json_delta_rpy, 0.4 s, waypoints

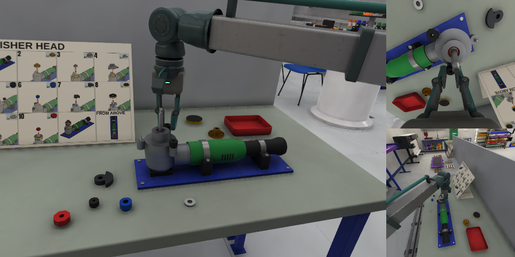R 739 -602 121, 0 0 -100, 94 -34 0, 18. Base. Camera 846 -4 403, -25 -86 -44, -97 25 7

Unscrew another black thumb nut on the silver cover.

{"arm": {"position": {"x": 0.1, "y": -0.1, "z": -1.1}, "rotation": {"roll": 0.0, "pitch": 0.0, "yaw": 8.5}, "grip": 0.34}, "base": {"forward": -0.2, "left": 0.0, "turn_left": 0.0}}
